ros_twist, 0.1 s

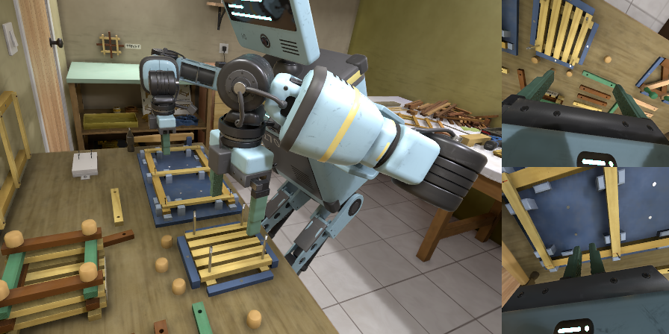R 430 -179 87, -3 0 -100, 17 98 0, 15. L 500 329 209, 1 0 -100, 0 100 0, 110. Base. Camera 742 682 505, -54 -71 -45, -82 56 11

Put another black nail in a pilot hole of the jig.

right_twist: {linear: {x: 0.177, y: -0.142, z: -0.012}, angular: {x: 0.00, y: 0.00, z: 0.00}}
right_gripper: {position: 0.015}
left_twist: {linear: {x: 0.000, y: 0.000, z: 0.000}, angular: {x: 0.00, y: 0.00, z: 0.00}}
left_gripper: {position: 0.110}
cmd_vel: {linear: {x: 0.000, y: 0.000}, angular: {z: 0.00}}
